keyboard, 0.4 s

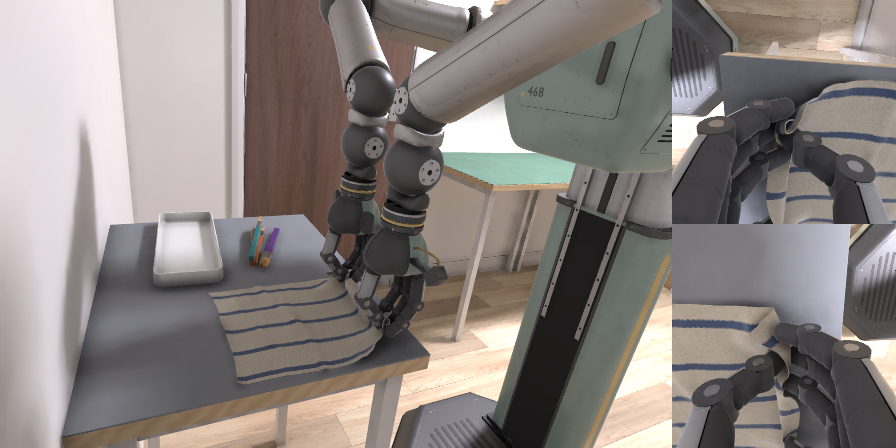R 49 345 649, -3 100 -2, 92 4 38, 0, tips 0 -6 144, 23 2 145, 0 10 148, -23 0 145. L 102 344 516, -4 100 -1, -92 -4 -38, 0, tips 0 4 143, 23 -2 145, 0 -12 149, -23 -1 145. Base. Camera 380, 3 36 93, 100 -9 0

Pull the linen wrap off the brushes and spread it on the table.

R> d15 f5 w6 i1 l3 z4 thumb 0 -8 1 index 0 5 1 middle 0 4 0 ring 0 5 0 L> d15 f5 w6 i1 l3 z5 thumb 0 6 0 index 0 -5 0 middle 0 -4 1 ring 0 -5 0
